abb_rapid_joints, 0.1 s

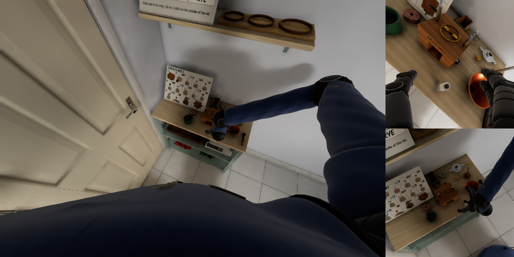R joints 75 27 -121 117 -64 -69 -118, 655 -110 96, 65 -7 -76, 30 -89 34, 149, tips 0 -87 177, 15 85 179, -15 85 179. Torso joints 930. Base. Camera 125 4 930, 51 7 -86, 13 -99 0
MoveAbsJ [74.8,27.4,-120.6,116.5,-63.6,-69.1,-117.9], vmax, fine, tool0;
g_MoveTo 148.6;
Set_thumb [0.0,-86.5,177.2];
Set_index [15.2,84.6,178.8];
Set_middle [-15.2,84.6,178.6];
Set_torso [930.1];
Set_base [0.0,0.0,0.0];

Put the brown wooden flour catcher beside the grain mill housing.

MoveAbsJ [76.3,29.6,-120.9,117.2,-57.8,-67.7,-119.6], vmax, fine, tool0;
g_MoveTo 130.7;
Set_thumb [0.0,-76.5,176.2];
Set_index [15.2,74.6,177.8];
Set_middle [-15.2,73.6,177.6];
Set_base [0.0,0.1,0.0];
